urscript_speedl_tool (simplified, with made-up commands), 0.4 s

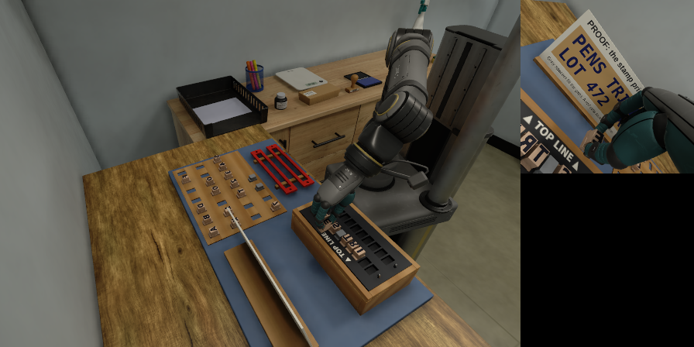R 113 417 352, -9 99 6, -88 -5 -47, 1, tips 16 26 105, 18 51 105, 4 28 69. Base. Camera 550, -1 65 76, 100 1 0

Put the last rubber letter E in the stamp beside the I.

speedl(in_tool([0.137, -0.061, 0.014, -0.05, -0.06, 0.03]), a=5)
rq_move(255)
set_thumb([0.000, 0.000, 0.000])
set_index([0.000, 0.000, 0.000])
set_middle([0.000, 0.000, 0.000])
set_base([0.000, 0.000, 0.000])
